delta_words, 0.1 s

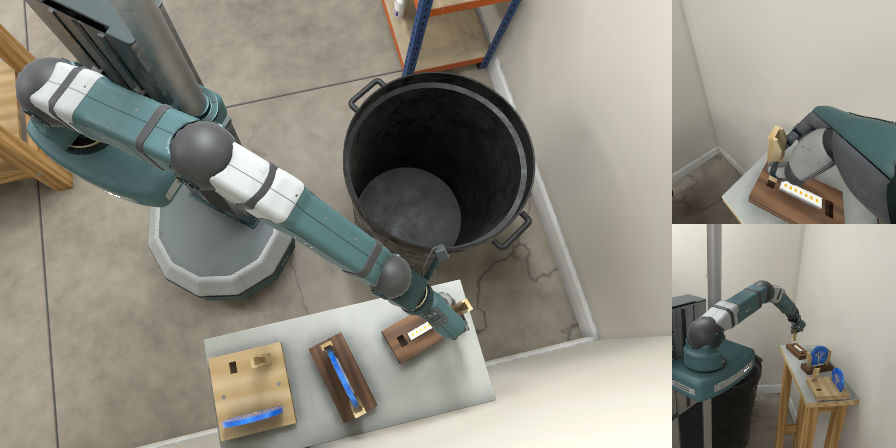R 238 991 85, 41 88 24, 49 1 -87, 11, tips 15 28 124, 15 64 125, 7 44 71. Base. Camera 1994, -1 97 26, 100 1 0

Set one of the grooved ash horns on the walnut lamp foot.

R right 2 down 19 tipright 1 close 3t500502499i500498499m500500500 B500500500
